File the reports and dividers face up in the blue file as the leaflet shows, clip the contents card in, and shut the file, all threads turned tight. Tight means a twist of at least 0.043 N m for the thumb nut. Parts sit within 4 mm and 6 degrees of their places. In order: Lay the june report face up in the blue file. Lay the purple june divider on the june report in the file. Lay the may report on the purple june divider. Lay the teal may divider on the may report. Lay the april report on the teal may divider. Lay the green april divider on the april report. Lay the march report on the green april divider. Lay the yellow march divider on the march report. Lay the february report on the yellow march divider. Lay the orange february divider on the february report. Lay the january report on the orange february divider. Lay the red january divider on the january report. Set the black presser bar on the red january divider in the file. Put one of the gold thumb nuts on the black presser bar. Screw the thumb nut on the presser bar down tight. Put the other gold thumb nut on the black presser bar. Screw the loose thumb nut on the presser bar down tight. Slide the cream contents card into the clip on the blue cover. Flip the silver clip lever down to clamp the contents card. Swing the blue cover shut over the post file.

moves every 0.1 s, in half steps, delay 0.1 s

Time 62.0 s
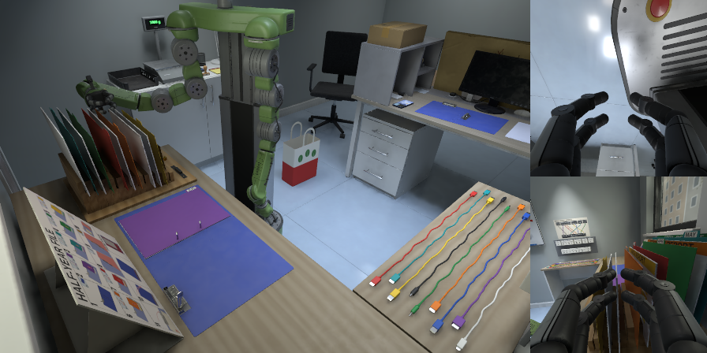C533 R346622550562499421422507438005t518489647i518511647m482511646r482489647e379640621 L506795586526594524429502570029t518523646i518478647m482478647r482522647e505665598

hold
hold
hold
hold
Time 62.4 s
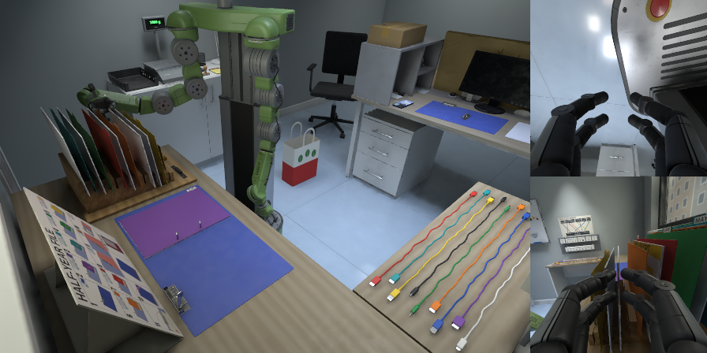C533 R347627549564499423424507436005t518489647i518511647m482511646r482489647e379641621 L506795586526594524429502570029t518523646i518478647m482478647r482522647e505665598

hold
R503498500
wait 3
R510498490
R520496480500500503500
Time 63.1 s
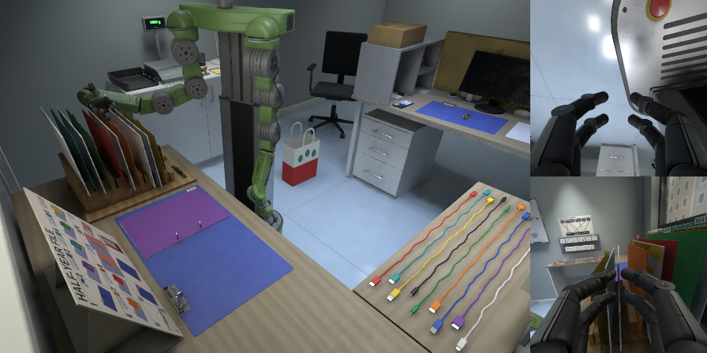C533 R348627549564499423424507436005t518489647i518511647m482511646r482489647e379641621 L506795586526594524429502570029t518523646i518478647m482478647r482522647e505665598

R518496482
R511498489
R506498494
R504500496t500504500i500497500m500498500r500503500
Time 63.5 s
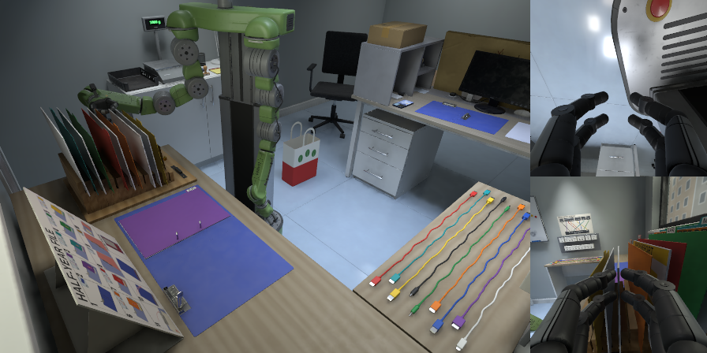C533 R351626546564500423424506436005t518489647i518511647m482511646r482489647e381642620 L506795586526594524429502570029t518523646i518478647m482478647r482522647e505665598

R504500496t500506500i500495500m500495500r500505500
R506498497i500495500r500505500
R504498499t500501500i500499500m500495500r500502500
Rt500507496i500490495m500492496r500508496
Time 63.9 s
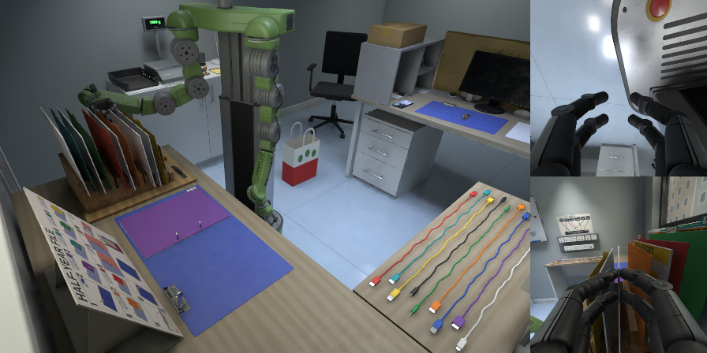C533 R351626545564500423424506436000t518493648i518509647m482509647r482492647e381642620 L506795586526594524429502570029t518523646i518478647m482478647r482522647e505665598

Rt500518490i500475486m500477487r500523487
Rt500527483i500464475m500465475r500536475
R501494501t500528482i500462473m500463473r500538473
R499474504i500462473r500537473
